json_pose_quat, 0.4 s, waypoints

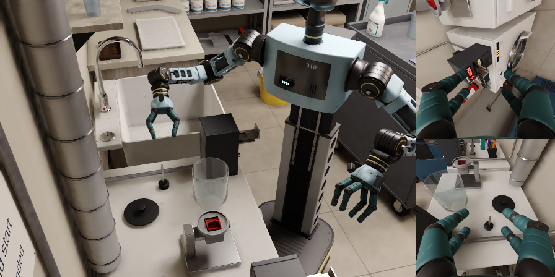R 454 -356 210, 61 52 -60, 67 -75 2, 56, tips 19 -36 131, 19 37 131, -19 37 131, -19 -37 131. L 481 328 247, 73 -15 -66, -45 62 -64, 59, tips 19 38 131, 19 -38 131, -19 -38 131, -19 38 131. Base. Camera 1352 456 1131, -65 -44 -62, -56 83 -1
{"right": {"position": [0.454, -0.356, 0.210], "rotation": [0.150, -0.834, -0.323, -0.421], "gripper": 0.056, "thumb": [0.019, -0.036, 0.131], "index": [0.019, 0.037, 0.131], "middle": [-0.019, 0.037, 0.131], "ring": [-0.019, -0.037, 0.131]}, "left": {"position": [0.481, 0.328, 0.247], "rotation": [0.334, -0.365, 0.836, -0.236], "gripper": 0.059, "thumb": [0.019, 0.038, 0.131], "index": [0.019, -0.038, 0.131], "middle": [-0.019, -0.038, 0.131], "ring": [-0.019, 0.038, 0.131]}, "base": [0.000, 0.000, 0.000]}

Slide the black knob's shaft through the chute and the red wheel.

{"right": {"position": [0.475, -0.366, 0.097], "rotation": [0.146, -0.853, -0.362, -0.347], "gripper": 0.054, "index": [0.019, 0.035, 0.131], "middle": [-0.019, 0.035, 0.131], "ring": [-0.019, -0.035, 0.131]}, "left": {"position": [0.497, 0.208, 0.271], "rotation": [0.093, -0.489, 0.756, -0.425], "gripper": 0.060, "ring": [-0.019, 0.039, 0.131]}}
